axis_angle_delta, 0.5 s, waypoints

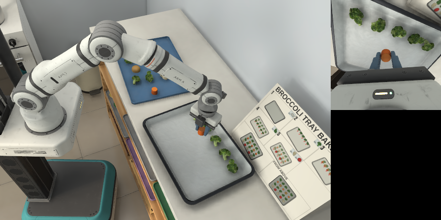R 694 -52 103, 0 1 -100, 77 -63 0, 29. Base. Camera 514 -705 1030, 3 63 -78, 100 0 4

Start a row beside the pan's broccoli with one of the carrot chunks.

position: 7.5 -14.6 -2.6; rotation: -0.29 -0.16 -0.94 1.4; gripper: 2.5
base: 0.0 0.0 0.0
